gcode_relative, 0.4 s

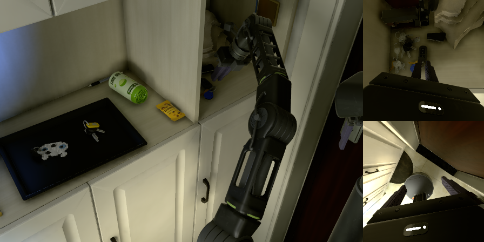R 434 -199 1148, 0 0 -100, 0 -100 0, 110. L 678 245 1183, 26 39 -88, 50 -84 -21, 13. Camera -447 264 1985, 74 7 -67, 11 -99 2

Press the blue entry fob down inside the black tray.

T2 G91 G1 X-4.4 Y-5.6 Z-7.3 A7.3 B9.0 C-10.7 S13.0
